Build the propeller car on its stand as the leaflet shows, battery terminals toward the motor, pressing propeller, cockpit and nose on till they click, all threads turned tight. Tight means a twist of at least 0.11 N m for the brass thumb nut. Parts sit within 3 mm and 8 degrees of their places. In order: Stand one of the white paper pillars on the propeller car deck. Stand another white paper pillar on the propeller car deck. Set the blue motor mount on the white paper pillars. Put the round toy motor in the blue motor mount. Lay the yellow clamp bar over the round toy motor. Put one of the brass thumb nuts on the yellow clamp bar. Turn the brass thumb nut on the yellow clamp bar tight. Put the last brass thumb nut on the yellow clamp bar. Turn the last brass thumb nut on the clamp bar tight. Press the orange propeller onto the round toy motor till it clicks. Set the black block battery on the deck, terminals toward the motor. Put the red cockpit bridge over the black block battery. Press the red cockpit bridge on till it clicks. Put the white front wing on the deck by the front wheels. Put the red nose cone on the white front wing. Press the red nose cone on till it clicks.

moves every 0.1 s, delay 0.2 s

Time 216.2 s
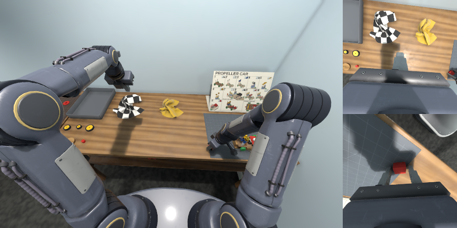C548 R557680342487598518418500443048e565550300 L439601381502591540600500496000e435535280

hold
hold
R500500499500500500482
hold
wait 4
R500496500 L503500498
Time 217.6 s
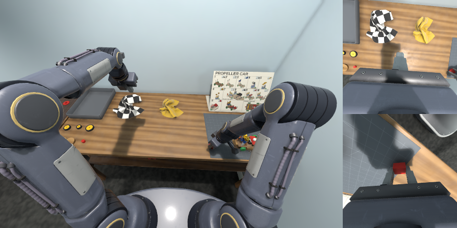C548 R557676342488597518419501441031e564549298 L445603380503591540600500492000e435535279

R522468525502466491500 L559514484499511499500
R527469532502457489500 L561515483499512499500
R531472534502452488500 L561514484499512499500
R532472536501449488500 L561514484500512499500
R532472536501449489500 L560514484500512499500
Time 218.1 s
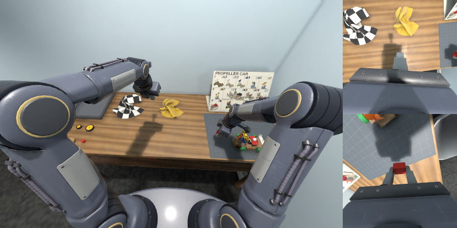C548 R568659355492598515464511407031e565544292 L475610372512592537596499472000e441534279

R531471537500449489500 L560514483500512499500
R531472536499449489500 L559514483500511498500
R531472535498448489500 L561514483501511498500
R533477529497448490500 L561514484501512498500e531507508
R533484517497449491500 L560513484501512498500e532509508
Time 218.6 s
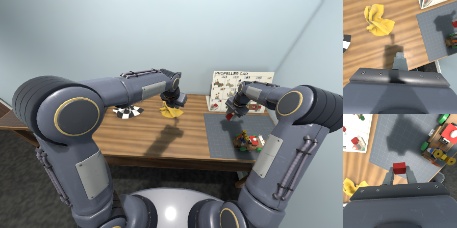C548 R584645374500599511556509417031e572551297 L507618364521592533588497453000e452536283

R534494502496448492500 L560514484502512498500
R535504485495447492500 L560514483502512498500
R536512473494448492500 L559514483502511498500
R536516465494448492500 L559513483502511498500
R536519462493449493500 L559513484502511498500
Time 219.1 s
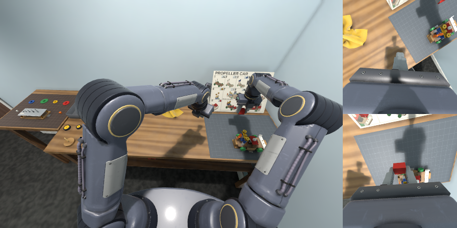C548 R603641376507600506600493497031e581558300 L539626356530590530576496435000e468540287

R537519461491448493500 L560514484502512498500
R536519462490449494500 L559514484503512497500
R537520461490448495500 L560514484503511497500
R533520464490453495500e521505483 L558513484503511497500
R528521469491459496500 L558513484503511498500
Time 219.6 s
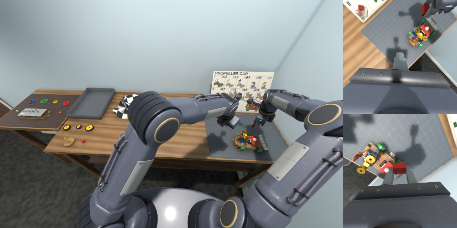C548 R622652357515599502560489579031e591557290 L571634348539588526560497420000e486551291

R521522477492469497500 L553515486504510498500
R513520485495481498500 L543518488503508497500
R506517492497489499500 L531520491502506498500
R502511496 L517519495501503499500
R499506498 L508516497501502499500
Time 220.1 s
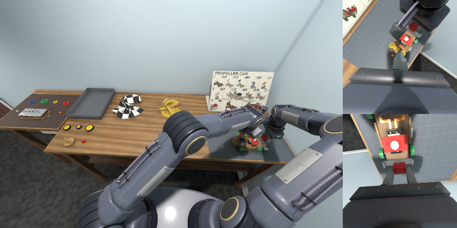C548 R634664345520598499506500600031e599560285 L598643341546585523546499411000e503567292

L502512499
R499499500501500500497 L499507500
hold
hold
hold
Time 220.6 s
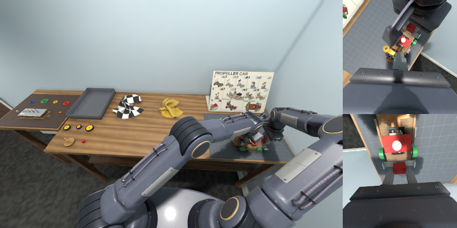C548 R635666344520598499504500600032e600562286 L602650340548585523543500410000e507574293

hold
hold
hold
hold
hold
R498499499 L498498499
hold
L498499499
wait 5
R498500499500501499500
R498501498500502499500
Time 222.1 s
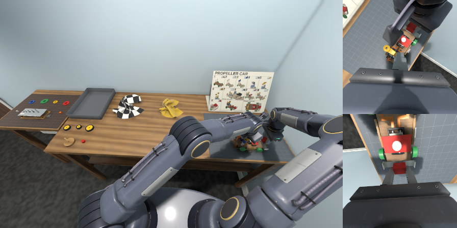C548 R635666344520598499504500600032e600562285 L602650340548585523543500410000e507574293

R499503498500502498500
R500504498
R499504499
R499502499
hold
